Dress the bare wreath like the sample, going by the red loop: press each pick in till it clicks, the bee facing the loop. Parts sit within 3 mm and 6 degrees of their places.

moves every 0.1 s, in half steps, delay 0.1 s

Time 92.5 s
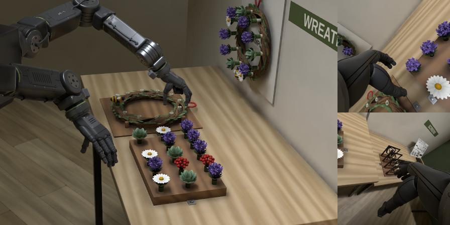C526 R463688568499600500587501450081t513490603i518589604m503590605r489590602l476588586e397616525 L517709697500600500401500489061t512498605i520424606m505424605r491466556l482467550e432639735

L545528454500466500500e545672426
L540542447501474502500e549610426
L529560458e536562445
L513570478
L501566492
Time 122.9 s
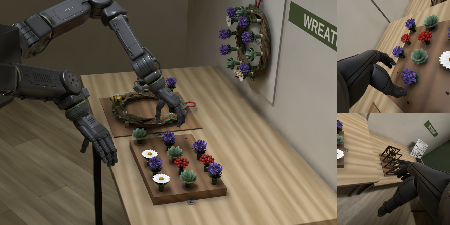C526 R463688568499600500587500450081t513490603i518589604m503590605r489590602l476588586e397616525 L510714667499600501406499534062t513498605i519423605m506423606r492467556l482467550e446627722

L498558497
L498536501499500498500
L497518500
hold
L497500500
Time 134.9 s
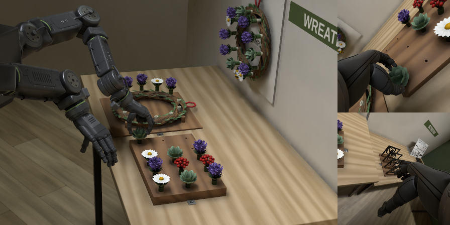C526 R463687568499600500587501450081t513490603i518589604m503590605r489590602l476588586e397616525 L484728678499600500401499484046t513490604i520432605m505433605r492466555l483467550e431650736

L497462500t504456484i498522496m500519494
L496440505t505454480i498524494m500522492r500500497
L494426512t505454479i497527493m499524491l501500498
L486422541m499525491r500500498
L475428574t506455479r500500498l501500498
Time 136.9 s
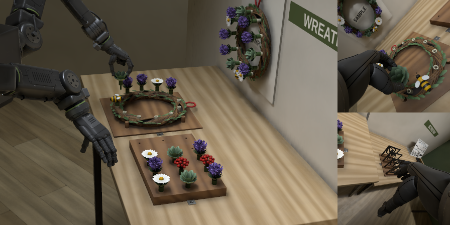C526 R463688568499600500587501450081t513490603i518589604m503590605r489590602l476588586e397616525 L462705754500600499401499484041t513486605i520432605m505434605r492465547l482465543e395604735

L490556523
L495534506
hold
hold
hold
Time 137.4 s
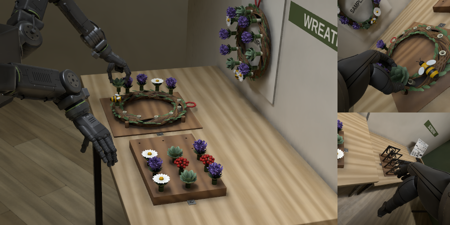C526 R463687568499600500587501450081t513490603i518589604m503590605r489590602l476588586e397616525 L459716760499600500401499484041t513486605i520432605m505434605r492465547l482465543e394614740

hold
L497508500
L496514498
L496522498
L496528498t504455479r500499499
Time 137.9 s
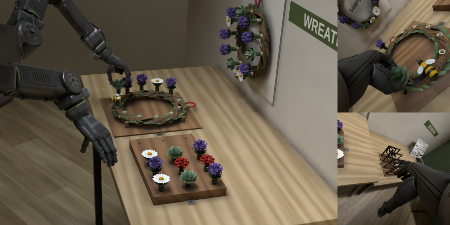C526 R463688568499600500587501450081t513490603i518589604m503590605r489590602l476588586e397616525 L459717760499600500401499484041t513486605i520432605m505434605r492465547l482465543e394615740

L497530500
L499532498
L497530500
L499528498
L498524497
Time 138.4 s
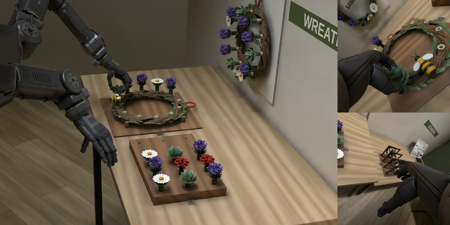C526 R463687568499600500587501450081t513490603i518589604m503590605r489590602l476588586e397616525 L459723760500600500401500484041t512486604i519433605m505434605r492464547l482465542e392621743

L499528498
L499528498t507454478
hold
hold
hold
L498512501t505464488i499520496m500518495
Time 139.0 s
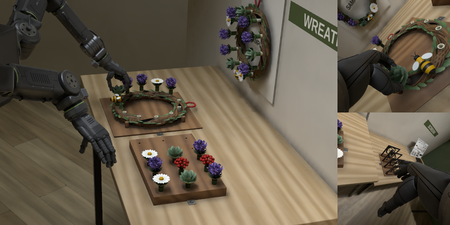C526 R462688568500600500587500450081t513490603i518589604m503590605r489590602l476588586e397616525 L459724760500600501401500483041t511486604i519433605m504434604r492464547l482465542e392623743

L498498501t501487498i500507499m500507499
L498496501t500501500i500499500m500500501
L500494500t500501500m500499500
L499480498t500501500i499498500m500498500
L496460498t500501499i499498500m500498499
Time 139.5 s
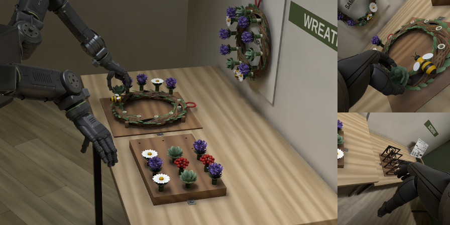C526 R463688569499600500587501450081t513490603i518589604m503590605r489590602l476588586e397616525 L459723760499600500401499484046t511490604i519431605m504432605r492464547l482465542e392622743

L496440495t500504499i500495500m500495500r500501501l500500501
L502428489t500511499i501490500m501489500r500502503l500501503
L515432464t501508501m501491501r500501505l500501505
L529442436i501497500m501496500l500501504
L544458405t501500501i500502500m501501500r500500502
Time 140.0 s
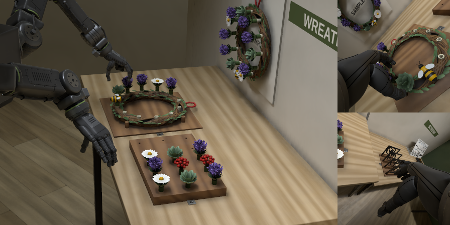C526 R463687568499600500587500450081t513490603i518589604m503590605r489590602l476588586e397616525 L461712757499600500401499484065t512499604i520421605m505422605r492466551l482466546e394611739

L552470383499498498500r500500502l500500501
L558480371t500499500l500500501e510516507
L559488366m500501500r500500502l500500501
L561494364r500500502l500500501
L561496364500498500500l501500501
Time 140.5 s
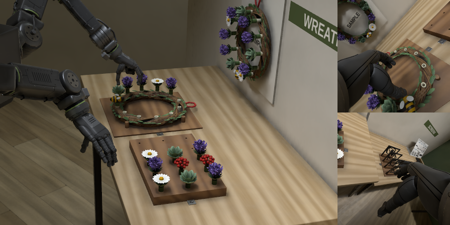C526 R463687568499600500587500450081t513490603i518589604m503590605r489590602l476588586e397616525 L473707734500600500402500483062t512498604i520424605m505423605r492466554l481467548e396610738

L561500364
L559500366r500500501l501500501
L559502366499498498500
L559502366
L562502366499498498500
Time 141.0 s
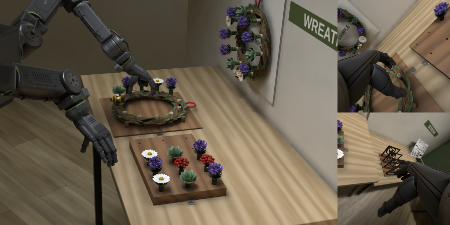C526 R463687568499600500587500450081t513490603i518589604m503590605r489590602l476588586e397616525 L486707707499600500402499481062t512498604i520424605m505424605r492466555l482467550e409622741

L562504366
L561504364499498498500
L561506364
L559508366
L559512366502498499500
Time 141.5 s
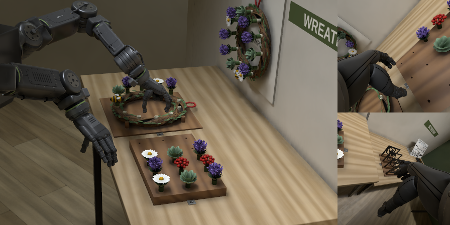C526 R463687568499600500587500450081t513490603i518589604m503590605r489590602l476588586e397616525 L499709680499600500402499480062t512498604i520424605m505424605r492466555l482467550e430645737

L559516366500498500500e599598398
L556524368e596560391
L550530380e584534395
L543538398500500497500e568518407
L528554431e547508430
